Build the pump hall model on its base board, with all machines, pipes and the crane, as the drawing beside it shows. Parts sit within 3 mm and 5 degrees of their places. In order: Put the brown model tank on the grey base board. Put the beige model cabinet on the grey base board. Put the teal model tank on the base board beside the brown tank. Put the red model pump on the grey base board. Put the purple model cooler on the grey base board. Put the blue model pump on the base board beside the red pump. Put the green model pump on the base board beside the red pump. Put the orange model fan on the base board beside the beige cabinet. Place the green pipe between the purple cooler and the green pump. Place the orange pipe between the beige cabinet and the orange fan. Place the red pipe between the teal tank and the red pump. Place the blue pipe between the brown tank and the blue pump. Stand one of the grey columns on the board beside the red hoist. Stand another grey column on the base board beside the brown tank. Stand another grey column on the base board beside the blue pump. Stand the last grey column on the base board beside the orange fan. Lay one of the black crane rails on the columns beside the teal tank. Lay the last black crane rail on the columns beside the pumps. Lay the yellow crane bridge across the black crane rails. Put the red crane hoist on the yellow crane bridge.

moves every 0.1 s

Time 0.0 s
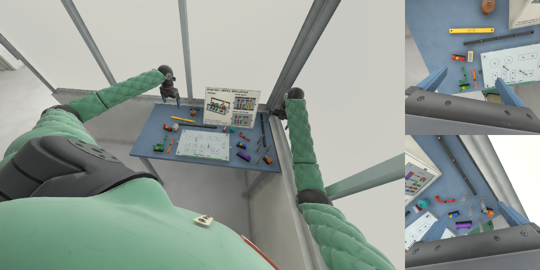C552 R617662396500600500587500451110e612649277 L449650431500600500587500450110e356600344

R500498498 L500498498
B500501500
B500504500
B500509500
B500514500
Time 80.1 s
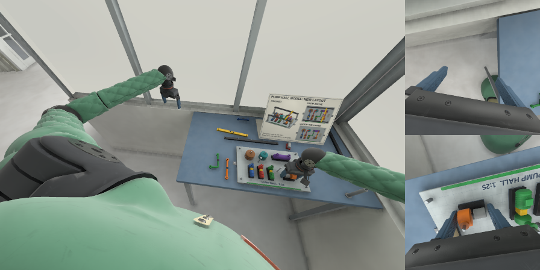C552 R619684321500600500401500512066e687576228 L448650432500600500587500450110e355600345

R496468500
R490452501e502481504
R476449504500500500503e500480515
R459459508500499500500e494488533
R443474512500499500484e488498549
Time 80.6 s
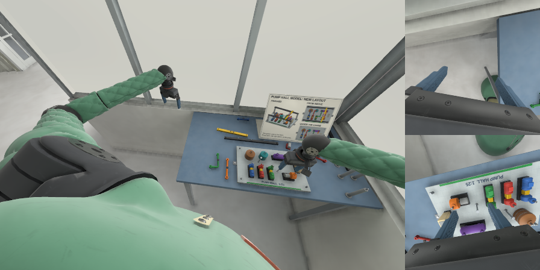C552 R607663324500600501401500511069e687567232 L448650432500600500587500450110e355600346

R439490514499498500500
R437500514499498500466
R434503514500498500500
R435502514501498500486
R434502513500498501500e467516560
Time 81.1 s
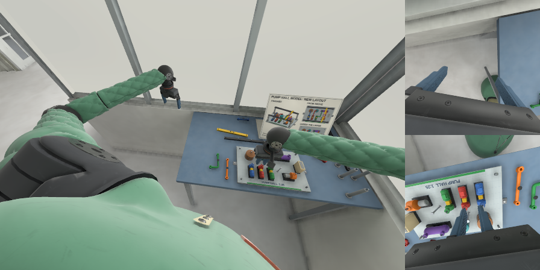C552 R573663331501600500400501507025e676573261 L448650432500600500587500450110e356600345

R436503513500498501500e463514559
R435503514500497500500
R435503514
R436504514500498500500
R440510513
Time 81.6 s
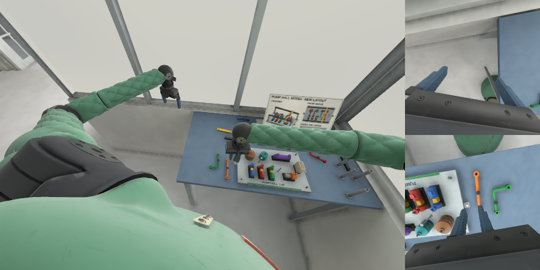C552 R540666339501600499400501504025e655581289 L449650431500600500587500450110e356600345

R444519512501499501500
R458526508
R477527504
R492524500
R500516499
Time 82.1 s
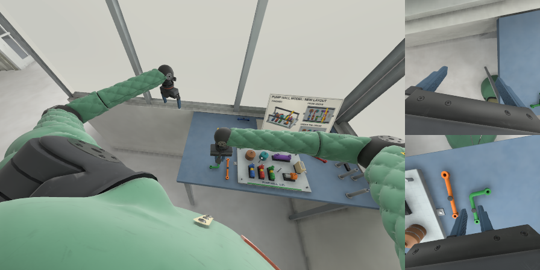C552 R525678342500600500400500503025e640592300 L449650431500600500587500450110e357600344

R501510498
R500505499
R500502500
R500500500
hold
hold
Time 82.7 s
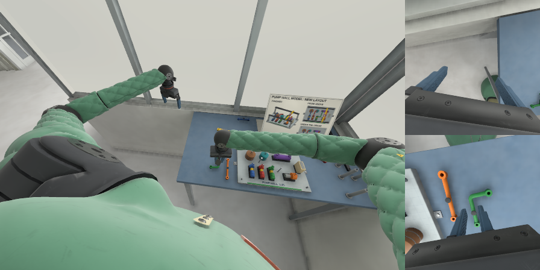C552 R525681342500600500400500503025e639594300 L449650431500600500587500450110e357600344

R501508498
R501517497
R501518497
R500512498e494504503
R500507499e495502503
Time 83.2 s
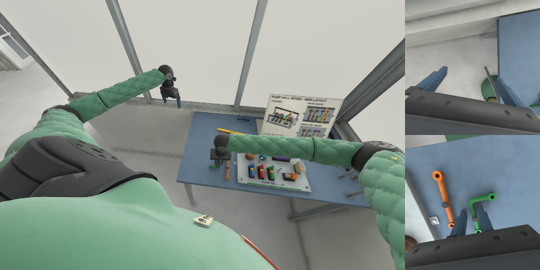C552 R525688341500600500400500503025e638597299 L449650431500600500587500450110e356600345

R500503499501499500475
hold
R500499499500500500500
hold
R500498499
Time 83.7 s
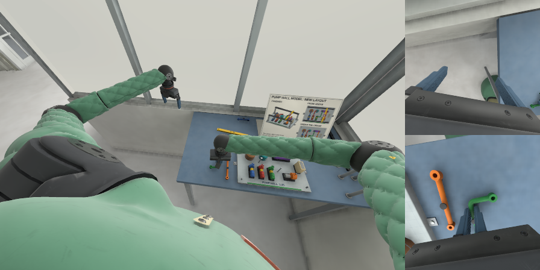C552 R525689342500600500400500503009e638597299 L449650431500600500587500450110e356600345

R501493499
R501485499
R504469498
R511457497
R528454496500501500500
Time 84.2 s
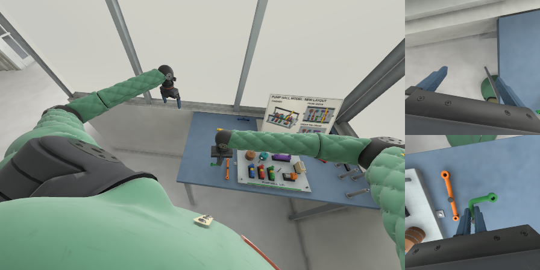C552 R527678341500600500400500503009e642591299 L449650431500600500587500450110e357600344

R544459494
R558471493500502500500
R563483492499502500500
R567489493499503500500
R565491493500503500500
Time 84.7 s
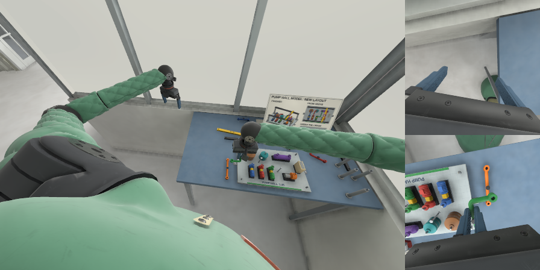C552 R555665339500600500400500506009e663578281 L449650431500600500587500450110e356600345

R567492493500503499500e534482455
R567493493500503499500
R567492493500503500500
R567493492500502500500
R564496493500502500500
